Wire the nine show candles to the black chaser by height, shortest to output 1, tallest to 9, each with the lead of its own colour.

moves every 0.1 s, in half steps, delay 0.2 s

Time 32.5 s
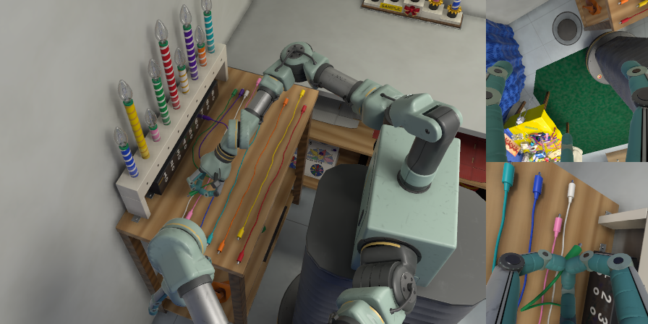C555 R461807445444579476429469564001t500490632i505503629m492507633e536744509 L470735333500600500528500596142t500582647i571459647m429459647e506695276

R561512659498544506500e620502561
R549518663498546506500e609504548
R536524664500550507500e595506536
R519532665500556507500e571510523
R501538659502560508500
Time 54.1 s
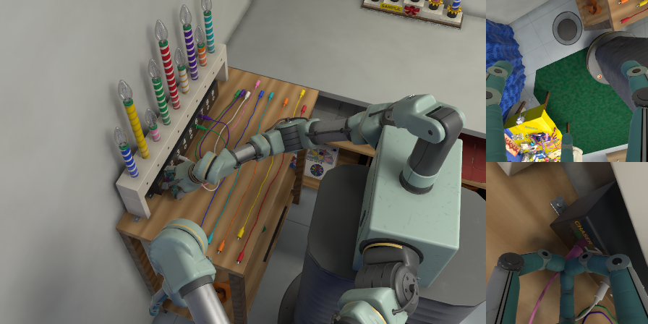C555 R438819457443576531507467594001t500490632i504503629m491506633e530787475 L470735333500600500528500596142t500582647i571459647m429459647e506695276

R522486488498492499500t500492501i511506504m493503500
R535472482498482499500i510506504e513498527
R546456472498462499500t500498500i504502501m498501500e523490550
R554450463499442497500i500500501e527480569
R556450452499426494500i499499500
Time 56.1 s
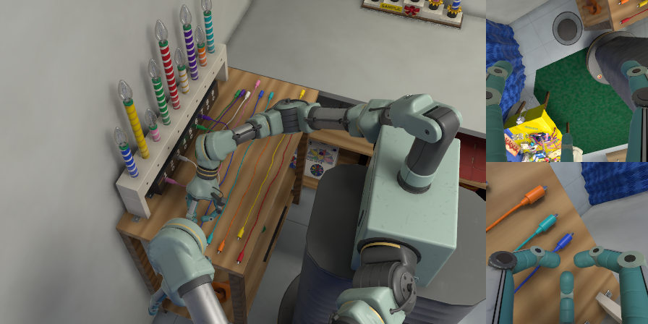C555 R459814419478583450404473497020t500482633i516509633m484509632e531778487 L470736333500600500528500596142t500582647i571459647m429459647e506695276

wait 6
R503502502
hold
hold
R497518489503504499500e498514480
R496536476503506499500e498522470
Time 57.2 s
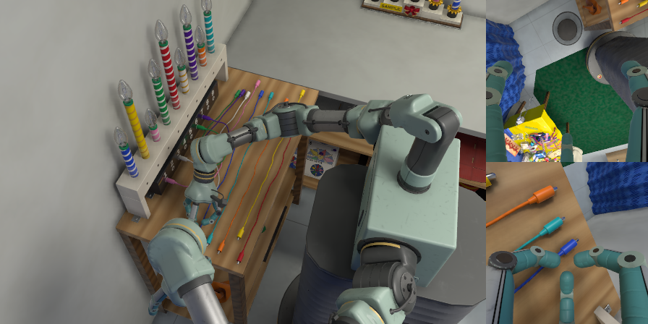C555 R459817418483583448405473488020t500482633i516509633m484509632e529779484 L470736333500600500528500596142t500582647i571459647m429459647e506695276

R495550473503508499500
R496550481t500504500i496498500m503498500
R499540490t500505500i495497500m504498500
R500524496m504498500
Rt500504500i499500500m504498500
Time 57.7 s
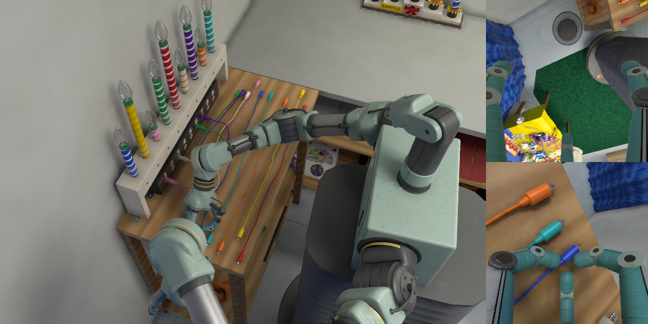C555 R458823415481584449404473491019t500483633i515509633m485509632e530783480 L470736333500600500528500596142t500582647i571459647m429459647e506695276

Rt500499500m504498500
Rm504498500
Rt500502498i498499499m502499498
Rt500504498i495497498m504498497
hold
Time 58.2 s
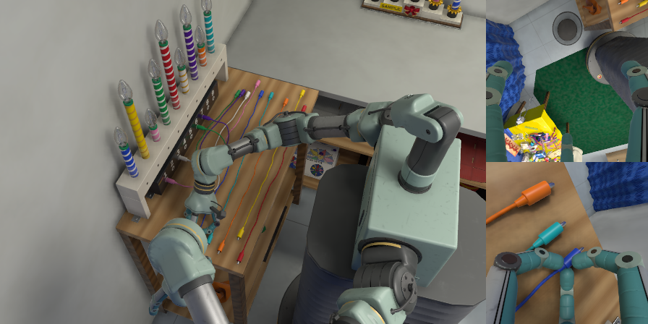C555 R458825414480584449404473492012t500486633i514507632m490506633e530784479 L470735333500600500528500596142t500582647i571459647m429459647e506695276

hold
R504496500500502500500i496498499m504497497
R506480502500506500500i498499501
R511458505499522502500
R517438511495540504500t500503498i499500501m504497497
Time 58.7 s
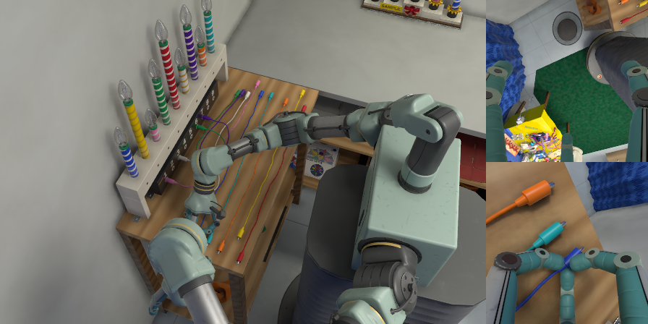C555 R458825414481584450404473492009t500487632i511506630m490506633e530784479 L470735333500600500528500596142t500582647i571459647m429459647e506695276

R528430527494558506500t500504498i497499499m504497497
R537430547491568506500
R544438577491572506500t500504498i496498498m505496496e562498574
R548448604491574506500t500505497m506495495
R547464631493576507500t500505497i496498497m506495495
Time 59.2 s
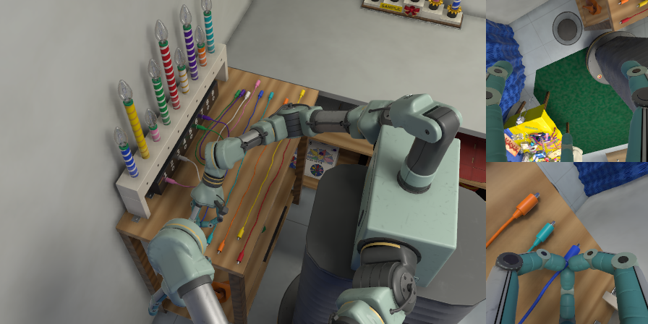C555 R461814418466583455406471517005t500489632i509505631m491506632e534782487 L470735333500600500528500596142t500582647i571459647m429459647e506695276

R543478650495576508500t500506497i496498498m507495495
R537492663495574508500i497498499
R527504668496572510500i497498499
R514516669497572508500
R502526666499572509500m507494495
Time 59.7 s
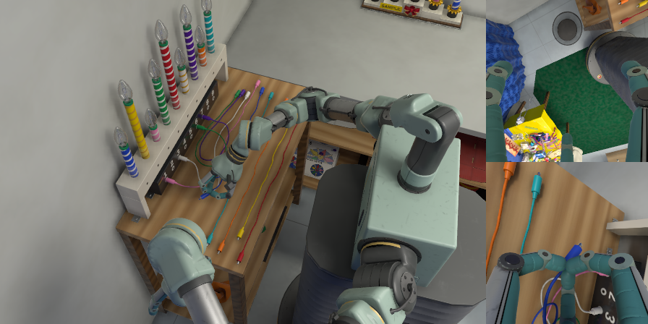C555 R468807442444579474427468561002t500490632i506504629m492506632e551782503 L470735333500600500528500596142t500582647i571459647m429459647e506695276

R485534651499574509500
R472540634501574510500
R459542607501574510500t500506496i496498498m508494494
R452542581504570509500t500507496i495497497m509493493
R450536556503554507500t500508495i494497496m510493492
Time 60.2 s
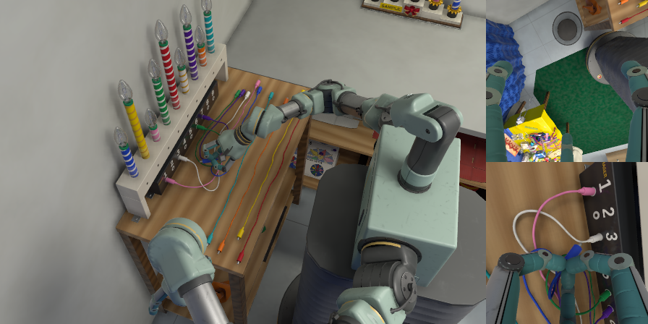C555 R467812474434575503466467588002t500490632i506503629m492506633e564784509 L470735333500600500528500596142t500582647i571459647m429459647e506695276

R454528535502534504500i493496495m511492491
R468518520t500509494
Rt500506496i496498498m508494494
R493504503
hold
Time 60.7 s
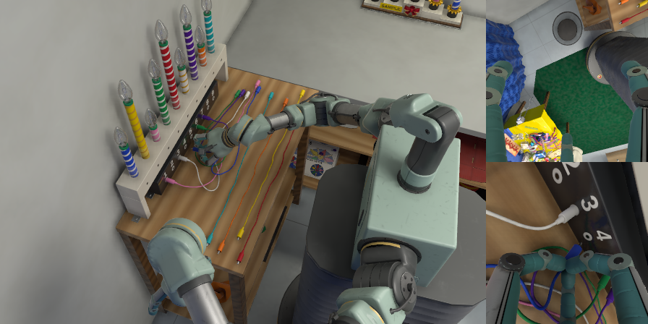C555 R458818487436572526498465594001t500491633i506503629m492506633e558790501 L470736333500600500528500596142t500582647i571459647m429459647e506695276

hold
hold
R493502500502514504500
R486504500503524507500
R480504502501524506500
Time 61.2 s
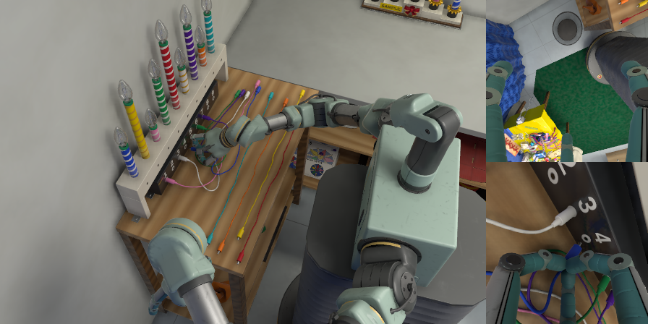C555 R457818487436572527499465594001t500491633i506503630m492506633e557790501 L470735333500600500528500596142t500582647i571459647m429459647e506695276

R478502505
R477500509
R475500513
R476500516
R473498516t500507496i495497497m509493493
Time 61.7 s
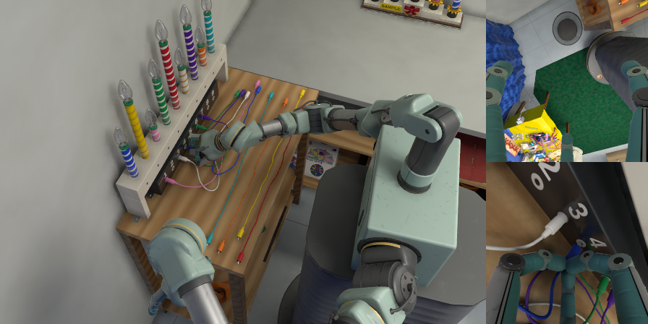C555 R454818488438570534511464593001t500491633i506503630m492506633e553792496 L470736333500600500528500596142t500582647i571459647m429459647e506695276

Rt500508495i494497496m511492491
R484498511502502501500t500509494i494496495m512492490
R485498512t500509495
hold
Rm512492491
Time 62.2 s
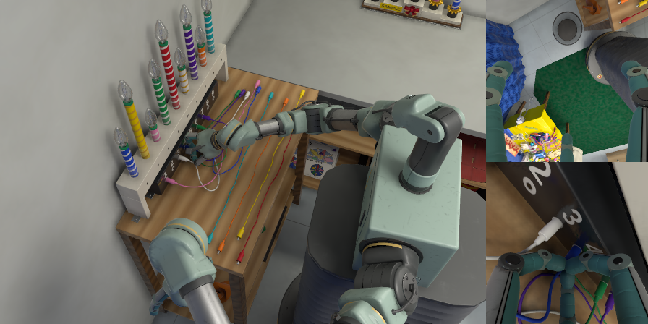C555 R452819489438571534510464593001t500490632i505503629m491506633e551791495 L470735333500600500528500596142t500582647i571459647m429459647e506695276

hold
R488498511i495497496
R494500506t500505497i498499499m508495494
R503500499t500498500i505503502m500499498
R507500497t500493501i510505504m494502500
R510496495500498500500t500492501i511506504m493503500
R523486486498492499500i510506504m493503500e511494516
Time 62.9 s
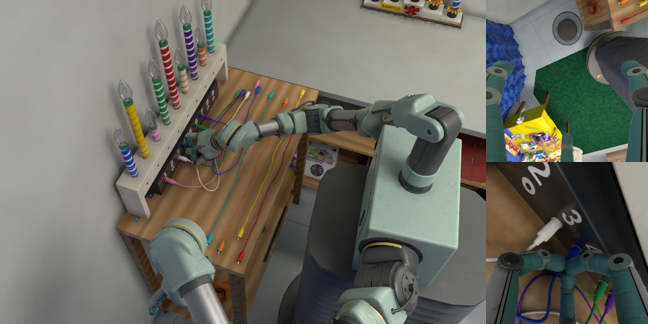C555 R451818489438570535511464592003t500489632i506504629m491506632e551791495 L470736333500600500528500596142t500582647i571459647m429459647e506695276

R535472475498482499500i504503501m497502500e519488526
R546458453498462496500t500498500i501501500e529476544
R552452433497442493500t500500501
R553450408498426492500t500501500i499499500
R550454387499418490500t500501500
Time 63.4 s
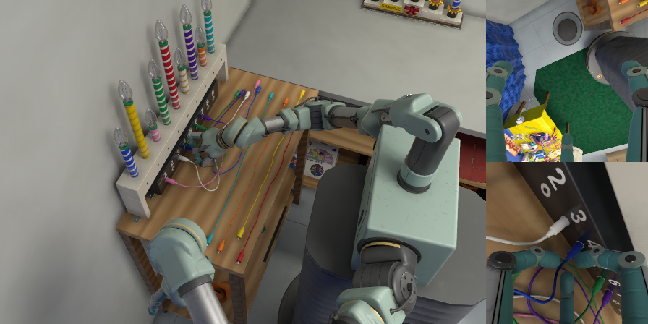C555 R456814484435571527500464593021t500482632i516509633m484509632e554791498 L470735333500600500528500596142t500582647i571459647m429459647e506695276

R545462368500414488500
R539468355500414488500
R535480347500414488500
R531488342502414489500
R525498343504414490500
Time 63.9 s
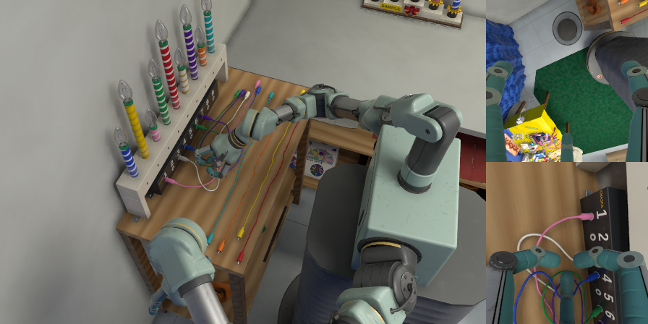C555 R465806460435576491450466580019t500482633i515509633m484509632e557784505 L470735333500600500528500596142t500582647i571459647m429459647e506695276

R520508347504414490500
R515520360505414492500
R509532373505414492500
R505544394507416493500
R503550417509420494500e444506439
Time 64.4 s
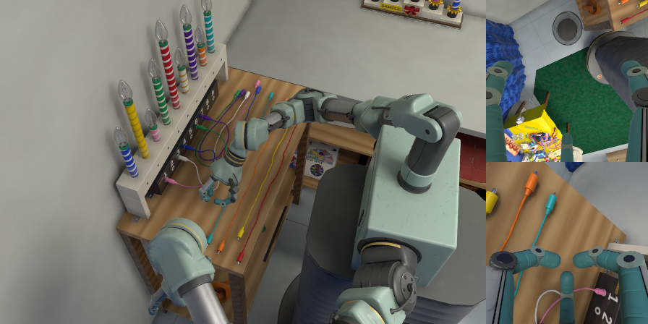C555 R469807430455580461413469538019t500482633i515509633m484509632e546782500 L470736333500600500528500596142t500582647i571459647m429459647e506695276

R500550443507436497500
R501544465504454498500
R501532484
hold
hold
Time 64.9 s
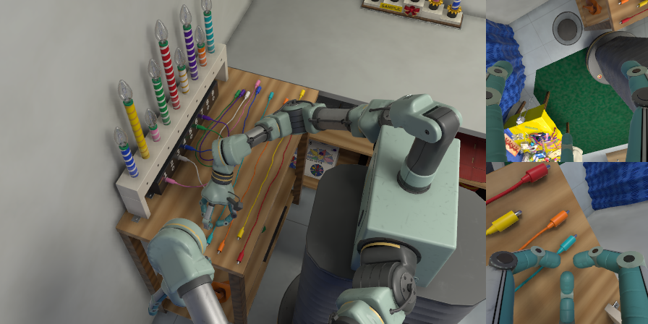C555 R470816416478584450404472495019t500482633i515509633m484509632e536783489 L470736333500600500528500596142t500582647i571459647m429459647e506695276

R503502499500498500500
hold
hold
R496516488
R490534475500498500500
R489548472
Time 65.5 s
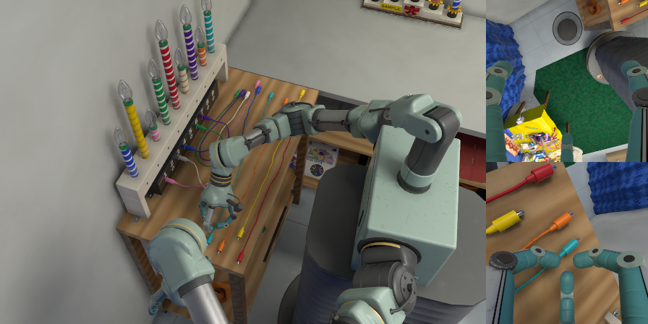C555 R470817415480584449404472492019t500482633i515509633m484509632e536783488 L470735333500600500528500596142t500582647i571459647m429459647e506695276

R492550479503498499500t500504500i496498500m503498500
R497538489t500505500m504498500
R500526496t500505500i496497500m504498500
Rt500505500i499500500m504497500
R502512501500500500500t500500499m504497500
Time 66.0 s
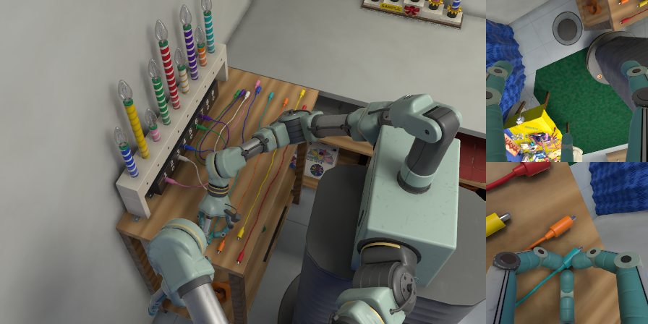C555 R468824411481584449404473490013t500486633i512507632m487508633e535787483 L470736333500600500528500596142t500582647i571459647m429459647e506695276

Rt500499499m504497500
Rt500502498i497498499m503499498
Rt500505498i495497498m504498496
Rm504499496
hold
